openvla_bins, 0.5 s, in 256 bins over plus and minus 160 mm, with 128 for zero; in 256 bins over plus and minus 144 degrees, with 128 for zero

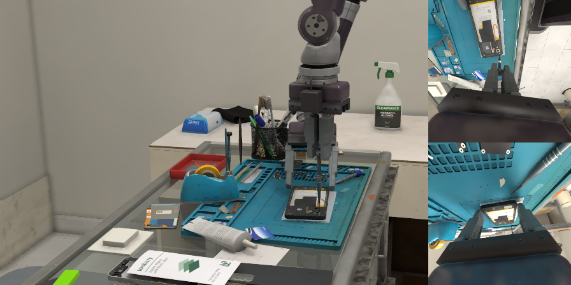R 193 80 1428, -9 93 -36, 98 2 -19, 74. L 185 14 1259, 4 96 26, 87 10 -49, 14. Base. Camera 486, -3 -96 -26

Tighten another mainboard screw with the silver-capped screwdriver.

128 128 128 128 128 128 184 128 128 128 126 77 114 0 128 128 128
